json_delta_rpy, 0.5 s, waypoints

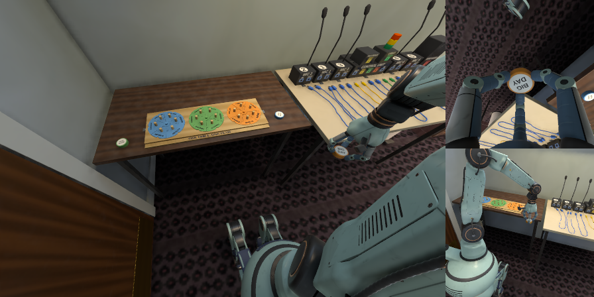R 254 -282 915, 1 0 -100, 99 12 1, 41, tips 0 -26 146, 25 15 146, -25 15 146. Base. Head -12 56. Camera 59 195 1358, 55 -12 -83, -21 -98 0

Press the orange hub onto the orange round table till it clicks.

{"arm": {"position": {"x": 0.0, "y": -0.3, "z": 0.5}, "grip": 0.19, "thumb": {"thumb_x": 0.0, "thumb_y": 27.7, "thumb_z": -13.8}, "index": {"index_x": -36.6, "index_y": -18.6, "index_z": -23.0}, "middle": {"middle_x": 36.7, "middle_y": -21.4, "middle_z": -24.0}}, "base": {"forward": 21.3, "left": 1.6, "turn_left": 0.0}}
